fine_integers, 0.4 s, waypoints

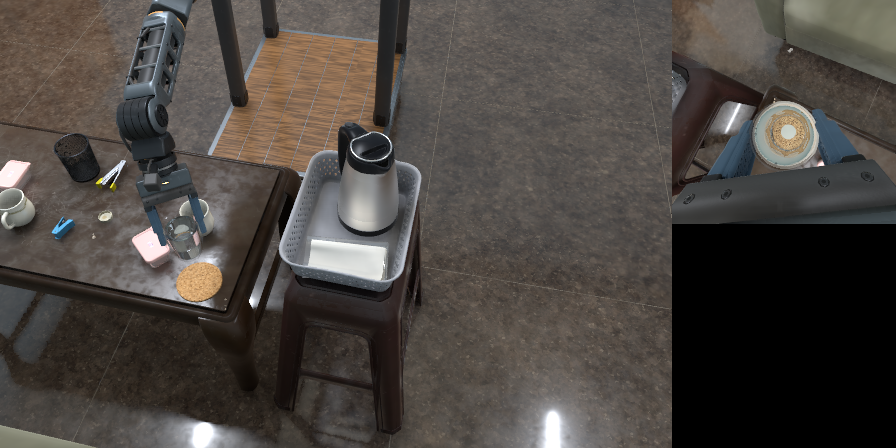R 974 -11 624, 43 29 -86, 56 -83 0, 66. Camera 1539 421 1501, -59 -13 -80, -21 98 -1
97428,-1132,62357,-27573,-8509,-7635,6642

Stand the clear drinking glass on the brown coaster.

97453,-1183,56931,-27565,-8512,-7643,5656
